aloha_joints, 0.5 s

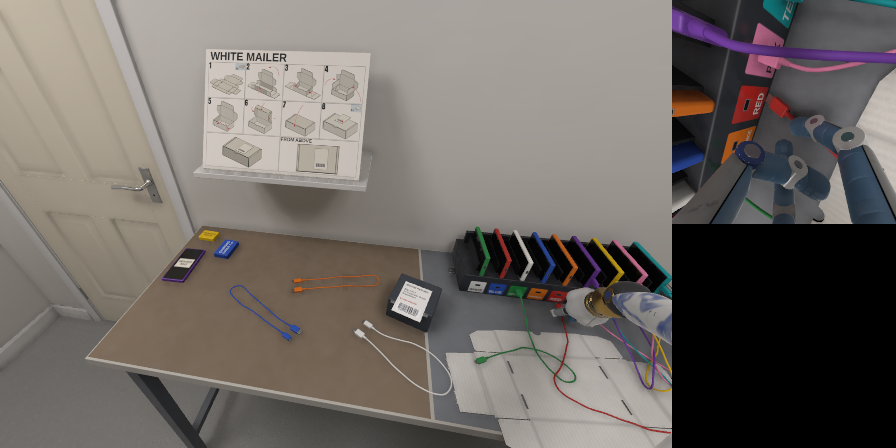R joints 62 60 43 77 137 -24 0, 648 -368 41, 56 -11 -82, -80 17 -57, 23, tips 0 28 102, 13 7 146, -13 8 147. Torso joints 532. Base. Camera 27 166 721, 79 13 -60, 17 -99 0
[1.085, 1.048, 0.755, 1.349, 2.384, -0.428, 0.004, 0.16, 0.000, 0.028, 0.102, 0.013, 0.007, 0.146, -0.013, 0.008, 0.147, 0.532, 0.000, 0.000, 0.000]

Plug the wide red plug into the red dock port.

[0.994, 1.121, 0.703, 1.210, 2.375, -0.482, 0.048, 0.16, 0.000, 0.028, 0.102, 0.014, 0.007, 0.146, -0.013, 0.008, 0.147, 0.532, 0.000, 0.000, 0.000]
